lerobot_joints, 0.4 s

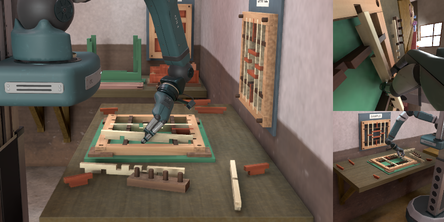R joints -55 64 91 76 131, 250 295 37, -58 -3 -82, 3 -100 2, 0, tips 14 36 124, 16 57 125, 7 45 63. Torso joints 717. Base. Camera 312 -989 413, 0 97 -22, 100 0 1
{"j1.pos": -54.8, "j2.pos": 63.7, "j3.pos": 90.6, "j4.pos": 75.9, "j5.pos": 131.2, "grip.pos": 0, "thumb_x.pos": 14.3, "thumb_y.pos": 36.0, "thumb_z.pos": 124.0, "index_x.pos": 15.9, "index_y.pos": 57.3, "index_z.pos": 125.1, "middle_x.pos": 6.8, "middle_y.pos": 44.7, "middle_z.pos": 63.0, "t1.pos": 716.8, "forward.pos": 0.0, "left.pos": 0.0, "turn_left.pos": 0.0}

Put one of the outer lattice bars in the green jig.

{"j1.pos": -55.1, "j2.pos": 64.5, "j3.pos": 89.5, "j4.pos": 76.2, "j5.pos": 131.2, "grip.pos": 0, "thumb_x.pos": 15.3, "thumb_y.pos": 52.2, "thumb_z.pos": 119.0, "index_x.pos": 18.4, "index_y.pos": 42.4, "index_z.pos": 119.4, "middle_x.pos": 6.8, "middle_y.pos": 44.7, "middle_z.pos": 62.8, "t1.pos": 716.8, "forward.pos": -0.1, "left.pos": 0.0, "turn_left.pos": 0.0}
